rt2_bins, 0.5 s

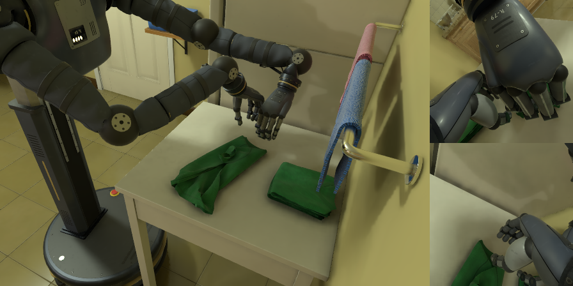R 556 152 897, 9 -5 -99, 47 88 0, 33, tips 15 22 124, 21 71 125, 4 71 125, -12 71 122, -28 74 109. L 631 113 895, -1 0 -100, 35 94 0, 34, tips 15 -22 124, 21 -71 126, 4 -71 125, -12 -72 122, -28 -74 110. Base. Camera 698 -656 1422, -23 76 -61, 95 31 4

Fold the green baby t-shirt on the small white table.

0 128 128 95 128 128 128 165 128 128 128 128 128 128 128 128 128 128 128 128 128 128 128 128 128 95 128 128 128 165 128 128 128 128 128 128 128 128 128 128 128 128 128 128 128 128 128 128
